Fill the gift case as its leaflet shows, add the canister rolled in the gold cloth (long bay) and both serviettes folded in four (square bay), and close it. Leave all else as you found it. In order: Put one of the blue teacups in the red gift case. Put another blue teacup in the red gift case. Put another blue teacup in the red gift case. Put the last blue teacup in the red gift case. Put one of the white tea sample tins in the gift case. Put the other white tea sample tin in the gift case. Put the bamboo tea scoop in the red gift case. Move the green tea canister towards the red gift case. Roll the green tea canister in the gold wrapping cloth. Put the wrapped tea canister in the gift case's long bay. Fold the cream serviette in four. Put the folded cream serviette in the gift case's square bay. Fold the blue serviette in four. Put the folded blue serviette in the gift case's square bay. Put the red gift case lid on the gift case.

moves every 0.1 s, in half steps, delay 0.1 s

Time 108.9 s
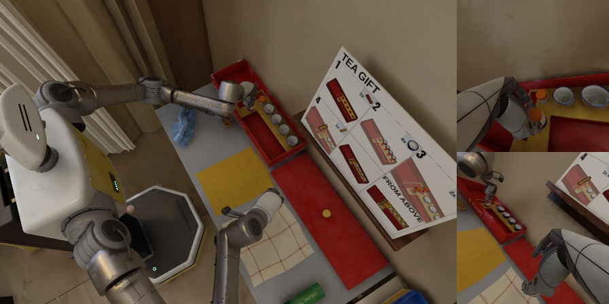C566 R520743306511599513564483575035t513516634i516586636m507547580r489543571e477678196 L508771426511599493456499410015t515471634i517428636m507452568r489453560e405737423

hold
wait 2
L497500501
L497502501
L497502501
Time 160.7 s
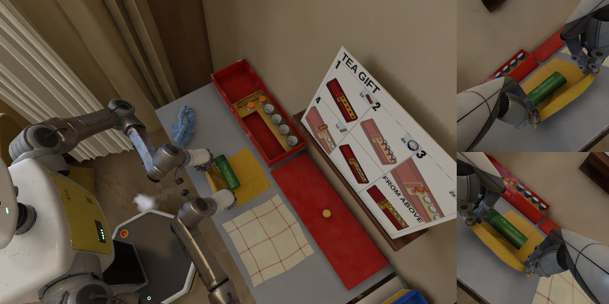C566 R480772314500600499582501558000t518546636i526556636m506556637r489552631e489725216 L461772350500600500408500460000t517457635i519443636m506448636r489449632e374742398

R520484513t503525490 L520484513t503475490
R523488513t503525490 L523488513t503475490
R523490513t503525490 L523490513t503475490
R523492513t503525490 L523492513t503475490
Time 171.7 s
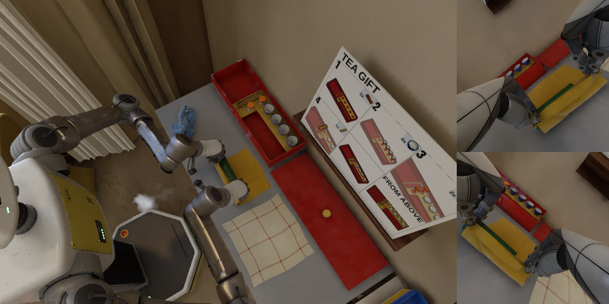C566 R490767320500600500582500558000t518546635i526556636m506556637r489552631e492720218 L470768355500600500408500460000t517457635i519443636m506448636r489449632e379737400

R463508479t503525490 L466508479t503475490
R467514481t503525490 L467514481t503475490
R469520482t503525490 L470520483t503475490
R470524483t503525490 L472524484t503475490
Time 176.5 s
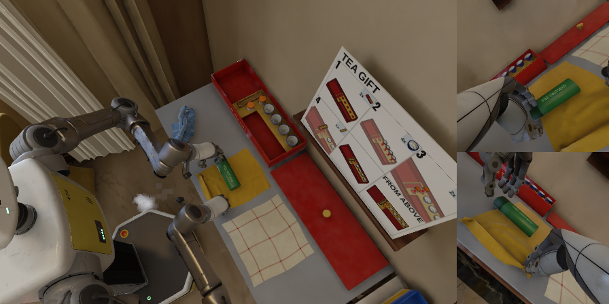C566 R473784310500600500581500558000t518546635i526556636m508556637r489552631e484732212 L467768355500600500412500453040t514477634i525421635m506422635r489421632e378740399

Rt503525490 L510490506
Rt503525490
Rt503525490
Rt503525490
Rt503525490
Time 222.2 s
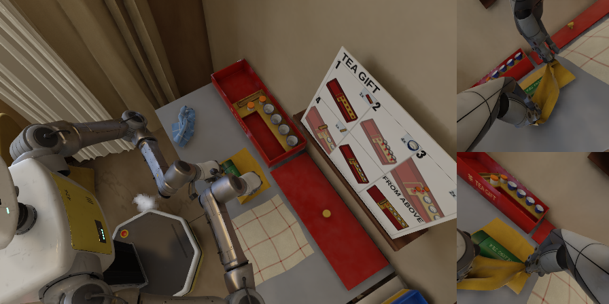C566 R501766326489599492581513557000t518547636i525555636m506555637r489552631e496714226 L469777339500600500414500449000t518452634i526445636m506455633r489448631e386746387

Rt503526490 L501476523498504503500t502480491
Rt503526490 L503474527498504503500t502480491e504476525
Rt503526490 L505474528498504503500t502480491e505474528
Rt503526490 L507478529498504503500t502480491
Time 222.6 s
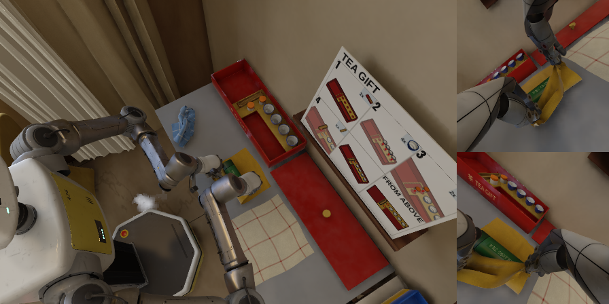C566 R501766326489599492581513557000t518547636i525555636m506555637r489552631e496714226 L470773344498600499412497452000t518452634i526445636m506455633r489448631e386743391

Rt503526490 L509480528498504503500t502480491
Rt503526490 L514482528497504505500t502480491
Rt503526490 L516486529497506505500t502480491
Rt503526490 L519488531497506505500t502480491
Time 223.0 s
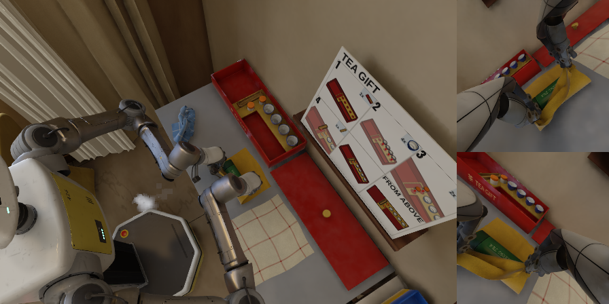C566 R501766326489599492581513557000t518547636i525555636m506555637r489552631e496714226 L472769350494600497411493455000t518452634i526445636m506455633r489448631e387738396

Rt503526490 L520490530497504505500t502480491
Rt503526490 L521492528497504505500t502480491
Rt503526490 L521494528498504503500t502480491
Rt503526490 L519494524498504503500t502480491
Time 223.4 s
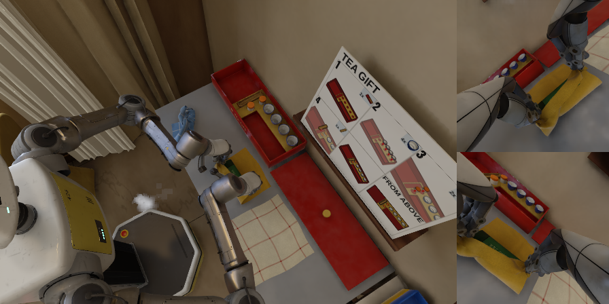C566 R501766326489599492581513557000t518547636i525555636m506555637r489552631e496714226 L477767357489599495410488459000t518452634i526445636m506455633r489448631e388734399

Rt503526490 L513496519t502480491
Rt503526490 L506496510500502500500t502480491
Rt503526490 Lt502480491
Rt503526490 Lt502480491
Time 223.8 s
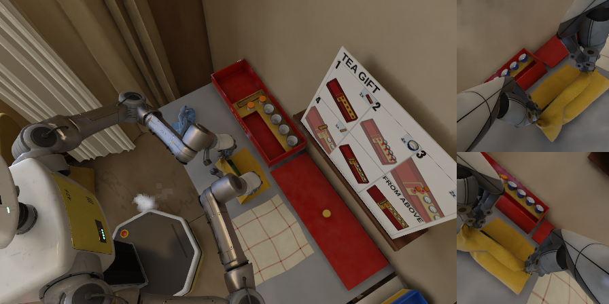C566 R501766326489599492581513557000t518547636i525555636m506555637r489552631e496714226 L480766361487599495409486461000t518452634i526445636m506455633r489448631e389732400

Rt503526490 Lt502480491
Rt503526490 Lt502480491
Rt503526490 Lt502480491
Rt503526490 Lt502480491
Rt503526490 Lt502480491
Rt503526490 Lt502480491
Rt503526490 Lt502480491
Rt503526490 Lt502480491
Rt503526490 Lt502480491
Rt503526490 Lt502480491
Rt503526490 Lt502480491
Rt503526490 Lt502480491
Rt503526490 Lt502480491
Rt503526490 Lt502480491
Rt503526490 Lt502480491
Rt503526490 Lt502480491
Rt503526490 Lt502480491
Rt503526490 L500498500t502480491
R502502501499500502500t503526490 L503502502499500502500t502480491
R507506504498500503500t503526490 L507504504498500503500t502480491
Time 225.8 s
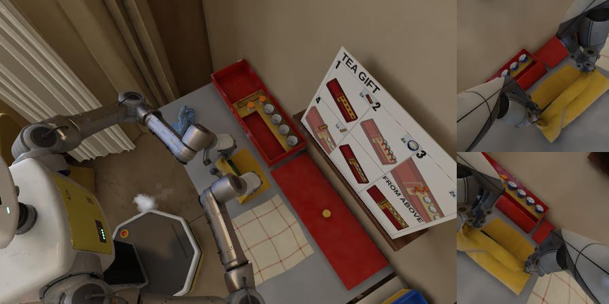C566 R501766326489599492581513557000t518547636i525555636m506555637r489552631e496714226 L480766361488599495409486461000t518452634i526445636m506455633r489448631e389732400

R512510507498500503500t503526490 L512508507498500503500t502480491
R516512509495500504500t503526490 L518512508497500505500t502480491
R516514509495500504500t503526490 L519514511497500505500t502480491e520488497
R516516509497500505500t503526490 L517514510497500505500t502480491
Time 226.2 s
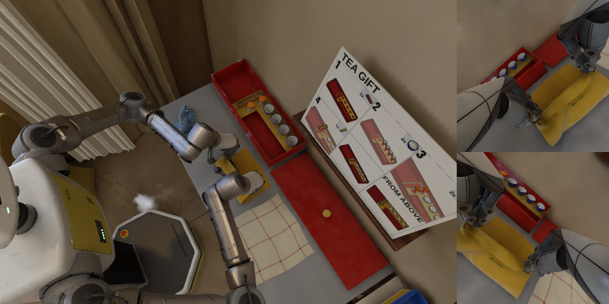C566 R503768327486599490580517557000t518547636i525555636m506555637r489552631e496714228 L483768362484598493409483461000t518452634i526445636m506455633r489448631e392731399

R514518508496500507500t503526490 L516516509499500506500t502480491
R512520507495500509500t503526490 L515518506498500508500t502480491
R510520506493500508500t503526490 L510522506495500509500t502480491
R507522504493500508500t503526490 L509524505494498510500t502480491
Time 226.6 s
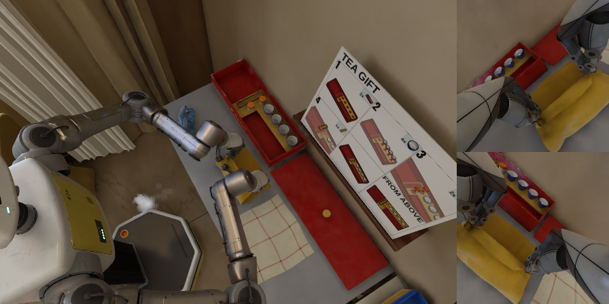C566 R507773329480597486579524556000t518547636i525556636m506555637r489552631e496714232 L487772364479597491411477462000t518452634i526445636m506455633r489448631e395729398

R504524505493500508500t503526490 L506524506497498510500t502480491
R505524503495500509500t503526490 L505522503497500510500t502480491
R503518502496500507500t503526490 L503518502496500507500t502480491
R502512501497500505500t503526490 L503512502497500505500t502480491
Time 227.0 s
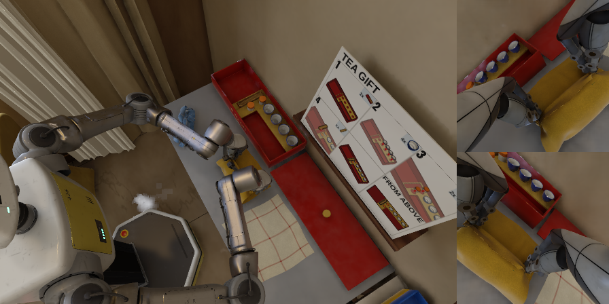C566 R508778330474595482577532555000t518547636i525556636m506555637r489552631e496714236 L488778365471595487413468462000t518452634i526445636m506455633r489448631e398729396

R500506500t503526490 L500506500t502480491
Rt503526490 Lt502480491
Rt503526490 L498498499t502480491
R498498499t503526490 Lt502480491
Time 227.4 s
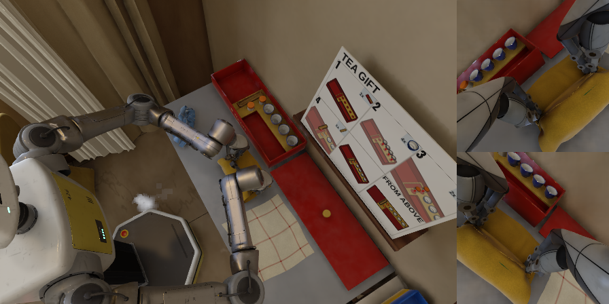C566 R509780330472594480577535554000t518547636i525556636m506555637r489552631e495715237 L489780365468594486414465463000t518452634i526445636m506455633r489448631e400729395

Rt503526490 Lt502480491
Rt503526490 Lt502480491
Rt503526490 Lt502480491
Rt503526490 Lt502480491
Rt503526490 Lt502480491
Rt503526490 Lt502480491
Rt503526490 Lt502480491
Rt503526490 Lt502480491
Rt503526490 Lt502480491
Rt503526490 Lt502480491
Rt503526490 Lt502480491
Rt503526490 Lt502480491
Rt503526490 Lt502480491
Rt503526490 Lt502480491
Rt503526490 Lt502480491
R500498500t502520493i497489496m500494496r500503500 Lt501486494i497510496m500496501r500497501
R501498498498500499500t500503497i499501499m501504498r500508500 L499498502t499501498i499498499m501486502r500492500
R503498499t498489499i499508500m500512500r500511500 L501498503t498513500i499490500m501481502r500487500
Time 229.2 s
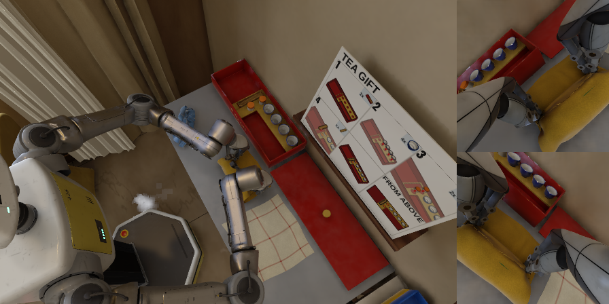C566 R509780330472594480577534554000t518547636i525556636m506555637r489552631e495715237 L489780365469594486414466463000t518452634i526445636m506455633r489448631e400729395

R502498501t498487499i499512500m500513500r500514501 L501498503t498515500i501487500m501485502r500490500
R502496501t498485498i499509497m500510499r500509500 L502496501t498512501i500488499m500487502r500491500
R502496501t499492500i501508499m500504499r500506500 L501496503r500494500
R503496499t500498500i501503500m500501499
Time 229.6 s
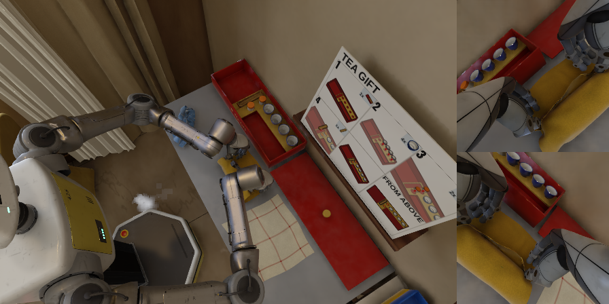C566 R510780331472594480577535554016t516535634i524566636m506568636r488567632e496715238 L490780366469594486414466463014t516466634i526434636m507436635r489435631e400729396

L501498503
R500498500
hold
hold
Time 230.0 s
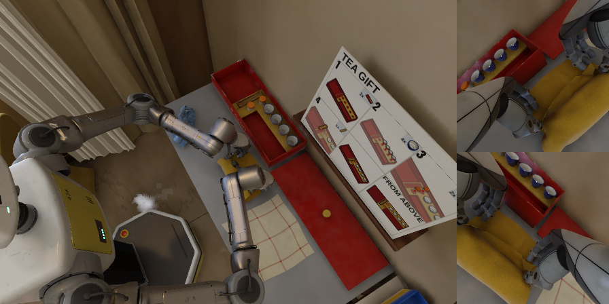C566 R510780331472594480577535554020t516533634i525569636m506569635r488569631e496714238 L490780367469594486414466463020t516468634i525431636m506431635r489431631e400729396

R501488498501500498500 L499488502501500498500
R505478498502500497500 L500478504502500497500
R505474498504502497500 L502474505502500497500
R506476497504502497500 L502476505502498497500
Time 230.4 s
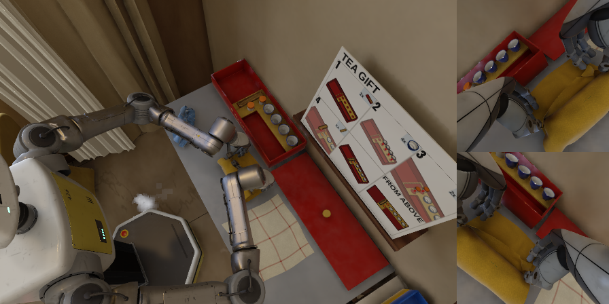C566 R511778331473594480577533554020t516533634i525569636m506569635r488569631e496714237 L490778367470594487413467462020t516468634i525431636m506431635r489431631e400728396

R506476497e507484499 L501476507
R505476498501500498500 L501476507501500498500
R503484499501502498500 L501484503501500498500
L498494499
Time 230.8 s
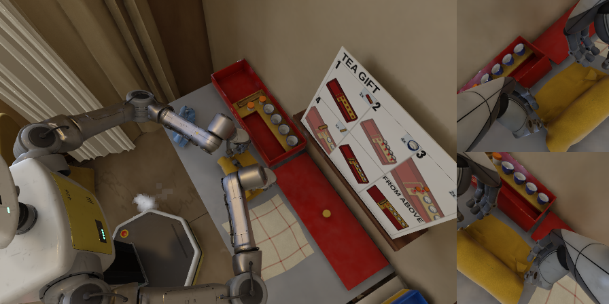C566 R513773331474595482578531554020t516533634i525569636m506569635r488569631e497711236 L491773369472595488413469461020t516468634i525431636m506431635r489431631e400726398

hold
hold
hold
R499490490502500497500 L495488493504498493500t500502500i500497500m500497500r500497500
R499480481504500493500 L493476484508498486500t499506500i500494500m500494500r500494500
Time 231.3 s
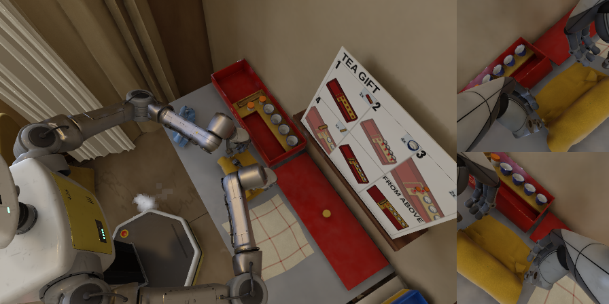C566 R513772331475595483579531554020t516533634i525569636m506569635r488569631e497711236 L491772369472595488413469461020t516468634i525431636m506431635r489431631e400726398

R501468469509500489500 L487466474509496480500t499509500i500491500m500491500r500491500
R502462460511502485500 L484462468512496475500t498511500i500490500m500489500r500490500
R502464455511502485500 L483470461514496471500t498511500i500489500m500489500r500489500e483518497
R501470453510502487500 L486482455515496469500t498511500i500489500m500489500r500489500e487522490
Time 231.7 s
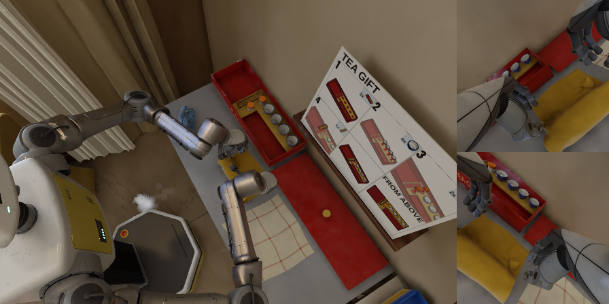C566 R514766325482598488581521554020t516533634i525569636m506569635r488569631e498709227 L490766365487599494411485457038t514476634i525422636m506422635r489422631e396729398

R502480448507504488500 L487498449516496472500t498510500i500490500m500490500r500490500
R502486444506506490500 L487508442516496472500
R502494444505504491500 L488512440516496472500
R500498443504504493500e488496443 L486512439517498470500
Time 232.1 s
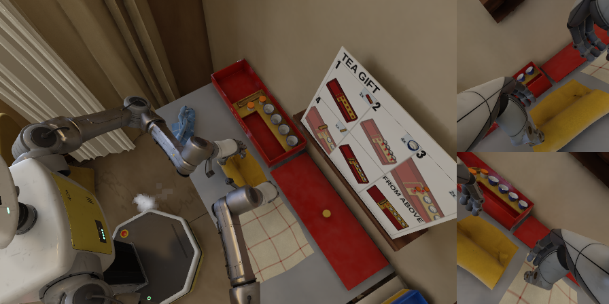C566 R515762314492600495584510553020t516533634i525569636m506569635r488569631e497709213 L488765355508600505412510454063t512489634i525409636m506409636r489409631e393735395

R499500444504504493500e487494442 L485514441517498470500
R498500446505506491500e485496446 L486514444514496471500
R498500455504504493500e486498455 L490512453511498476500
R500498468502502497500 L492508466510500483500
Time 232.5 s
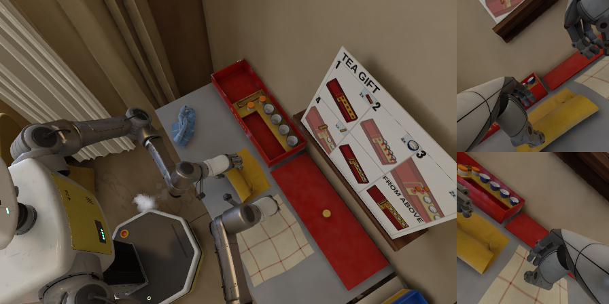C566 R516762302498600499586502550020t516533634i525569636m506569635r488569631e494708200 L486767343530594517418534454065t512490634i525409636m506408635r489408631e391743387

R500498484501502498500 L495506484
hold
L497500501
hold
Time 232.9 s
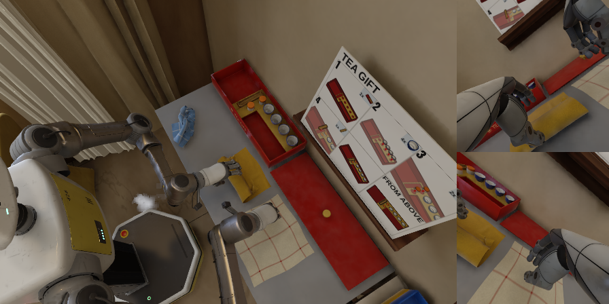C566 R516762298500600500587500549020t516533634i525569636m506569635r488569631e492708196 L486768338537591521421542456065t512490634i525409636m506408635r489408631e391746383

hold
hold
L497504501501498498500
L499510502
L499518502501500498500
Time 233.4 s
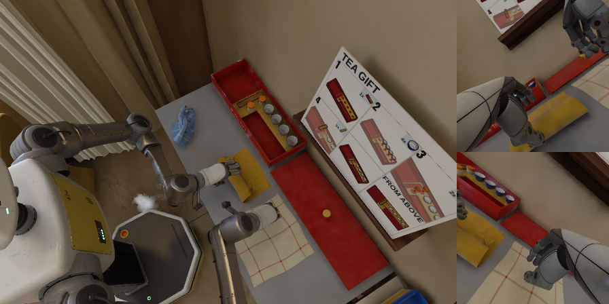C566 R516762298500600500587500549020t516533634i525569636m506569635r488569631e492708196 L486769338537590521421543456065t512490634i525409636m506408635r489408631e391747383

L501522503
L503524504500500496500
L503526506e497502501
L504524505e501500503
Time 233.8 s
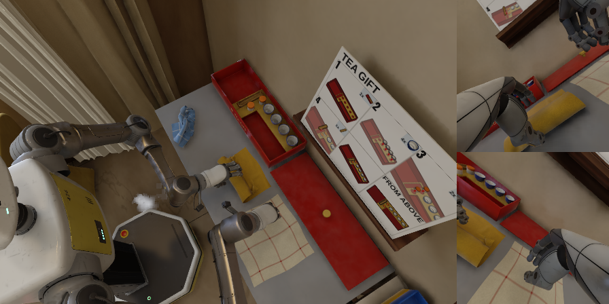C566 R516762298500600500587500549020t516533634i525569636m506569635r488569631e492708196 L487774339539590522422544456065t512490634i525409636m506408635r489408631e389748382

L506522506501500498500
L504518505
L503512504501500498500
L501504503
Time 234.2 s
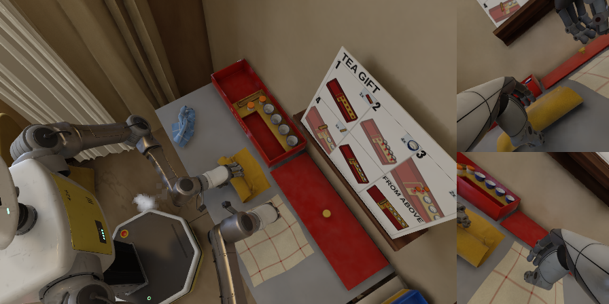C566 R516762298500600500587500549020t516533634i525569636m506569635r488569631e492708196 L488779340539589522422545456065t512490634i525409636m506408635r489408631e389748382

hold
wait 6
Lt501496500i500503500m500504500r500503500
Lt501493500i500507500m500507500r500507500
Lt502490500i500510500m500510500r500510500
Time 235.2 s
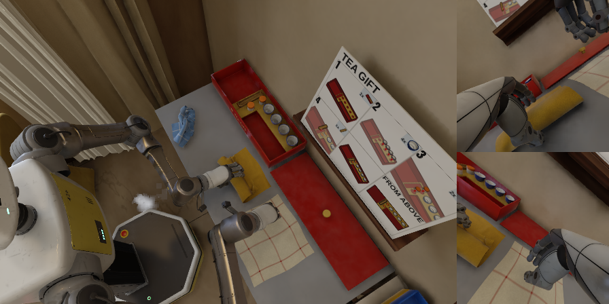C566 R516762298500600500587500549020t516533634i525569636m506569635r488569631e492708196 L489779340540589523423546456061t512488634i525410636m506410636r489410631e389748382

Lt502489500i500511500m500511500r500511500
Lt502490500i500511500m500511500r500511500
Lt500497500i500505500m500505500r500505500
Lt501497500i500501500m500500499r500504500
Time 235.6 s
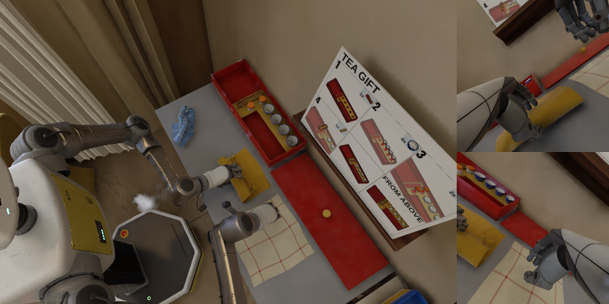C566 R516762298500600500587500549020t516533634i525569636m506569635r488569631e492708196 L489779340540589523423546456039t514478635i525422636m506422636r489424631e389748382

Lt500496499i499504499m500503499r500504500
Lt501492499i499507499m500504499r500505500
Lt501493499
hold
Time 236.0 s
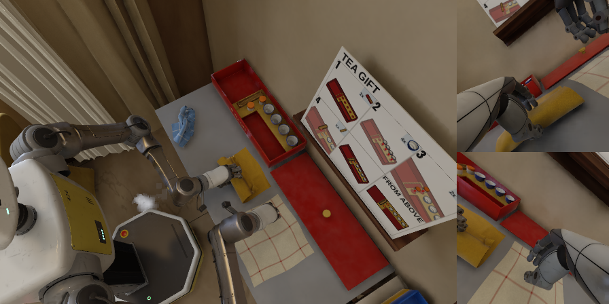C566 R516762298500600500587500549020t516533634i525569636m506569635r488569631e492708196 L489779340540589523423546456038t514477634i525424636m506423635r489427632e389748382

Lt501492498m500504499r500503500
Lt501492499
Lt501492499
Lt501492499
Lt501492499i500505499r500503499
Lt501491499
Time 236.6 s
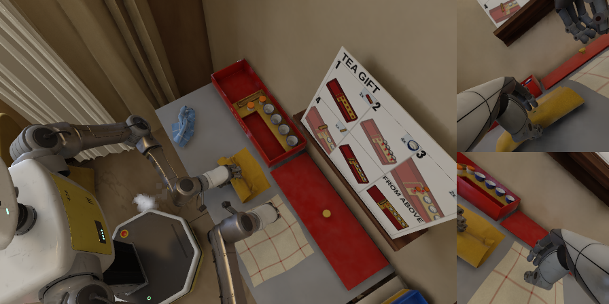C566 R516762298500600500587500549020t516533634i525569636m506569635r488569631e492708196 L489778340540589523423546456036t514477634i525425636m506424635r489428632e389748382

Lt501491499
Lt501491498i499505499m500504499
Lt501491498r500503500
Lt501491498
Lt501492499r500503499
Lt500493499i500505499
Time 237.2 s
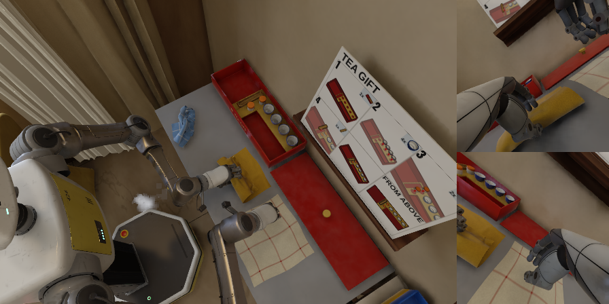C566 R516762298500600500587500549020t516533634i525569636m506569635r488569631e492708196 L489778340540589523423546456034t514475634i525426635m507424635r489428632e389748382

Lt500493499
Lt500493499
Lt500493499
L498504503t500493499
L500504504497500505500t500493499
L502504505494500510500t500493499
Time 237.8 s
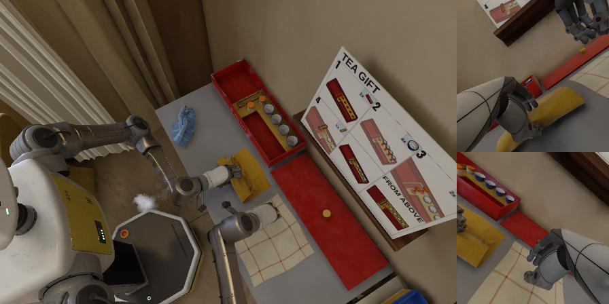C566 R516762298500600500587500549020t516533634i525569636m506569635r488569631e492708196 L489778340540589522423546456034t514475634i525426635m507424635r489429631e389748382

L505504507490500517500t500493499
L507504508487500523500t500493499r500501500
L509506509486500524500t500493499e519482506
L507512508485500526500t501491499r500501500e522482506
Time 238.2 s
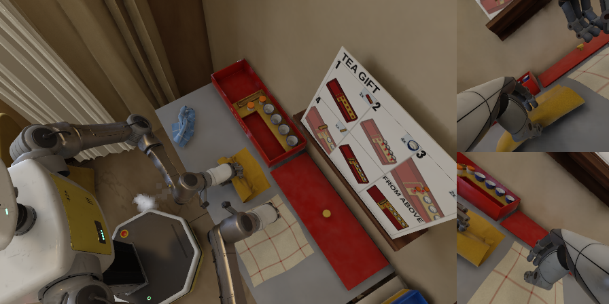C566 R516762298500600500587500549020t516533634i525569636m506569635r488569631e492708196 L490777340531594517418535454037t514476634i525424636m507423635r489428631e391747383

L506510510485500526500t501492499e521484503
L506510510485500526500t501491498e522486501
L509512509484500528500t501491498e525484500
L509512508485500526500t501490498e526484499
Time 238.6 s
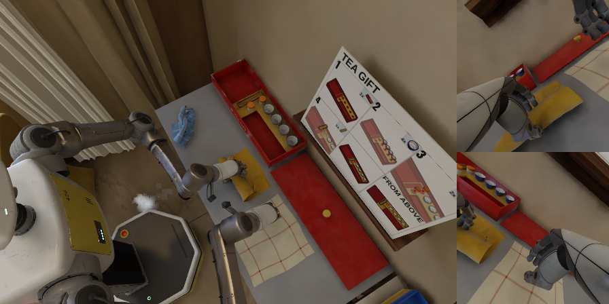C566 R516762298500600500587500549020t516533634i525569636m506569635r488569631e492708196 L491777341513599507414515452036t514477634i525425635m507425635r489427632e396743384

L508508507485500526500t501489498i499507499m500503500
L508508507486500524500t501487498m500504500
L508508507486500524500t501486498i499508499
L506508506486500524500t501485497i499509498m500504499
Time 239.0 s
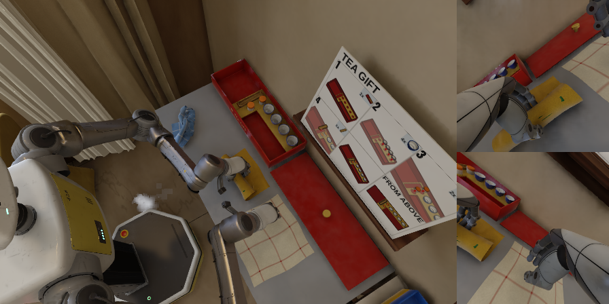C566 R516762298500600500587500549020t516533634i525569636m506569635r488569631e492708196 L493778343495600497413494451037t514478634i525425635m507425635r489427632e402739383

L506508506485500526500t501483497m500505499
L506510506486500524500t502482497i499509498
L506508506486500524500t502482497i499509498r500502499
L506508506486500524500t502482497
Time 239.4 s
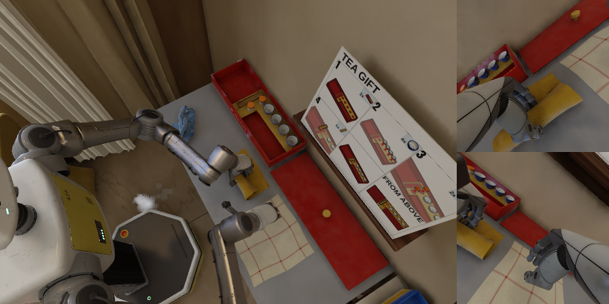C566 R516762298500600500587500549020t516533634i525569636m506569635r488569631e492708196 L495779344476596487416473453036t514478634i525426635m507426635r489428631e408735382

L504508505489500519500t502482497
L501508503490500513500t502481497
L499506502493500508500t502481497
Lt502481497r500501500
